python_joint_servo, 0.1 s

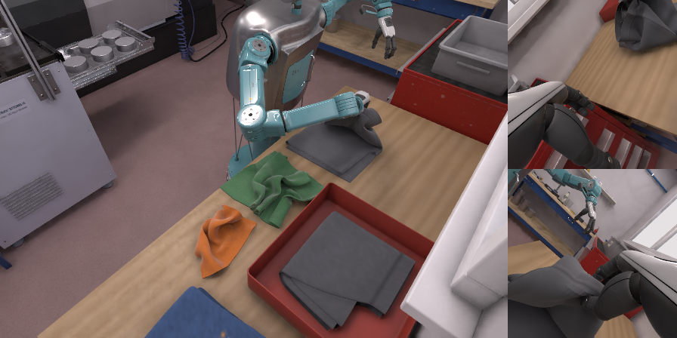R joints 76 55 -57 106 121 -60 -48, 483 -129 164, 2 40 -91, 5 91 40, 1, tips 17 42 122, 23 58 125, 4 58 125. L joints 108 102 -77 138 99 -66 7, 372 332 183, 0 0 -100, -86 52 0, 83, tips 15 3 125, 21 -96 126, 4 -96 125. Torso joints 210. Base. Camera 748 -1086 867, -41 54 -74, 79 61 0
right.servo_j([1.326, 0.962, -0.986, 1.847, 2.113, -1.039, -0.846])
right.gripper.move(0.001)
right.move_thumb(0.017, 0.042, 0.122)
right.move_index(0.023, 0.058, 0.125)
right.move_middle(0.004, 0.058, 0.125)
left.servo_j([1.886, 1.787, -1.351, 2.416, 1.726, -1.154, 0.116])
left.gripper.move(0.083)
left.move_thumb(0.015, 0.003, 0.125)
left.move_index(0.021, -0.096, 0.126)
left.move_middle(0.004, -0.096, 0.125)
torso.move(0.210)
base.move(0.000, 0.000, 0.000)

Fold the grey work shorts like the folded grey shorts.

right.servo_j([1.258, 1.014, -0.943, 1.827, 2.183, -1.056, -0.947])
right.gripper.move(0.000)
right.move_thumb(0.019, 0.065, 0.111)
right.move_index(0.020, 0.041, 0.118)
right.move_middle(0.004, 0.049, 0.120)
left.servo_j([1.886, 1.787, -1.351, 2.417, 1.725, -1.154, 0.117])
